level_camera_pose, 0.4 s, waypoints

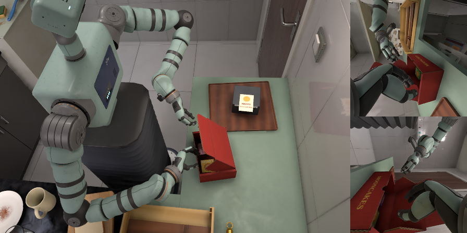R -33 929 398, 72 65 22, 5 -37 93, 28, tips 13 19 104, 18 59 105, 3 60 105. L -40 947 585, 68 73 -5, -4 10 99, 13, tips 13 -27 104, 17 -52 105, 3 -55 105. Base. Camera 1873, -10 84 54, 99 12 0
R492732350572565522505463593028t500500500i500500500m500500500 L490737396568573495496510599013t500500500i500500500m500500500 B500500500

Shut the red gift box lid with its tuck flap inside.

R489723355563568537515442580028t500499500m500499499 L501731401552584483502519598019t500503500i500497500m500501500
